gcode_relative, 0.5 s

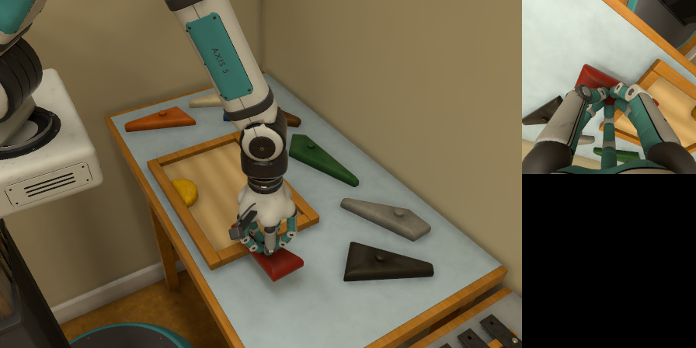R 402 -238 99, 1 -2 -100, 38 93 -1, 15, tips 0 -13 146, 14 -5 147, 10 14 146, -9 13 147, -14 -4 146. Base. Camera 113 -744 763, 37 67 -65, 87 -49 -2

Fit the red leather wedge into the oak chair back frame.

G91 G1 X-35.6 Y128.3 Z-6.2 A0.3 B0.1 C-1.8 S14.1
M100 (thumb) 0.0 0.2 -0.1
M100 (index) -0.1 1.0 -0.1
M100 (middle) 0.1 -0.1 -0.1
M100 (ring) 0.2 0.0 -0.1
M100 (little) -0.7 -0.1 -0.1
